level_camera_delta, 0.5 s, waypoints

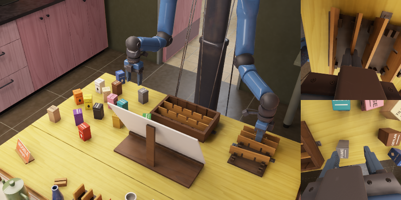R -88 924 1421, -1 100 0, -84 0 54, 62. L 520 1029 1077, 0 100 0, -54 0 -84, 5. Base. Camera 1074, 0 60 80, 100 0 0

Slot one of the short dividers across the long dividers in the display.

R500500500 L495473503500503500495 B500500500
